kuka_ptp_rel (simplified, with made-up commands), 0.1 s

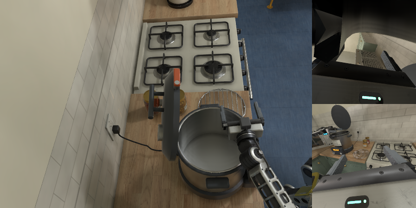R joints 34 48 24 95 -61 91 -43, 427 -333 327, 41 91 -7, 91 -40 12, 110. L joints 83 114 -68 131 -20 24 -56, 383 299 328, 77 -63 -7, 63 78 -1, 110. Torso joints 428. Camera 33 830 1235, 52 -29 -80, -65 -75 -14

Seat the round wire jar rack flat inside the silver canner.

R: PTP_REL {A1 0.16, A2 0.04, A3 -0.19, A4 -0.12, A5 -0.02, A6 -0.04, A7 -0.03}
L: PTP_REL {A1 0.43, A2 -0.18, A3 -0.36, A4 -0.11, A5 -0.49, A6 0.06, A7 0.39}
SET_torso({t1 10.2})
